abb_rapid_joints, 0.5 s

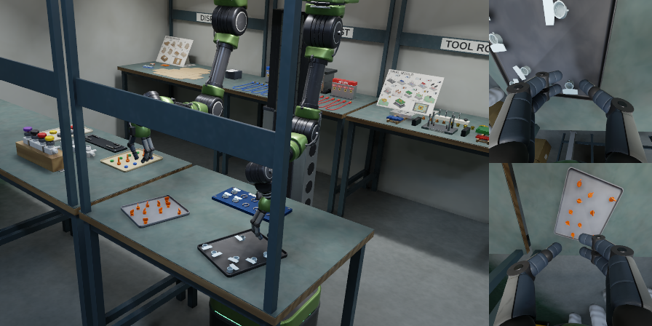R joints -4 16 94 -41 -104 -104, 564 -260 1048, 0 0 -100, -10 100 0, 26, tips 0 -22 145, 12 21 147, -12 21 147. L joints 6 8 79 -18 -110 -33, 495 290 889, 20 -3 -98, -88 43 -20, 26, tips 0 22 145, 12 -21 146, -12 -21 146. Torso joints 800. Base. Camera 1707 1077 1727, -75 -55 -37, -60 80 4
T_ROB_R: MoveAbsJ [-3.7,16.2,93.7,-41.4,-104.0,-104.5], vmax, fine, tool0;
T_ROB_R: g_MoveTo 25.7;
T_ROB_R: Set_thumb [0.0,-22.1,145.2];
T_ROB_R: Set_index [11.5,20.7,146.8];
T_ROB_R: Set_middle [-11.5,20.7,146.8];
T_ROB_L: MoveAbsJ [6.1,8.3,79.0,-18.2,-109.8,-33.2], vmax, fine, tool0;
T_ROB_L: g_MoveTo 25.7;
T_ROB_L: Set_thumb [0.0,22.0,145.2];
T_ROB_L: Set_index [11.5,-20.6,146.3];
T_ROB_L: Set_middle [-11.5,-20.9,146.5];
Set_torso [799.6];
Set_base [0.0,0.0,0.0];

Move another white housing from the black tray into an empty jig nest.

T_ROB_R: MoveAbsJ [-3.7,16.0,94.1,-41.4,-104.1,-104.6], vmax, fine, tool0;
T_ROB_R: g_MoveTo 26.2;
T_ROB_R: Set_thumb [0.0,-22.3,145.2];
T_ROB_R: Set_index [11.5,21.1,146.9];
T_ROB_R: Set_middle [-11.5,21.1,146.9];
T_ROB_L: MoveAbsJ [7.8,20.2,56.2,-23.6,-105.1,-41.7], vmax, fine, tool0;
T_ROB_L: g_MoveTo 26.2;
T_ROB_L: Set_thumb [0.0,22.1,145.1];
T_ROB_L: Set_index [11.5,-20.3,146.7];
T_ROB_L: Set_middle [-11.5,-20.1,146.5];
Set_base [0.1,0.0,0.0];
